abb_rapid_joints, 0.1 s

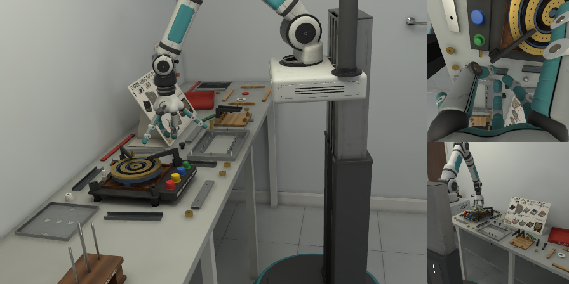R joints -10 35 116 -1 29 70, 519 83 159, 0 -1 -100, 52 -85 1, 19, tips 0 -17 147, 112 -37 129, 10 14 147, -11 14 147, -113 -37 129. Torso joints 869. Base. Camera 202 1596 735, 11 -92 -37, -99 -8 -8
MoveAbsJ [-10.3,34.7,115.9,-0.8,29.5,69.7], vmax, fine, tool0;
g_MoveTo 19.0;
Set_thumb [0.0,-17.3,146.7];
Set_index [112.5,-36.9,129.3];
Set_middle [10.0,14.4,146.6];
Set_ring [-10.5,14.3,146.8];
Set_little [-112.8,-37.0,129.2];
Set_torso [868.8];
Set_base [0.0,0.0,0.0];

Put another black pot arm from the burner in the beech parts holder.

MoveAbsJ [-12.4,37.1,113.8,-0.1,28.9,69.4], vmax, fine, tool0;
g_MoveTo 18.6;
Set_index [112.8,-37.1,129.0];
Set_middle [10.1,14.5,146.0];
Set_ring [-10.7,13.7,146.0];
Set_little [-112.6,-37.0,129.3];
Set_base [-0.1,0.0,0.0];
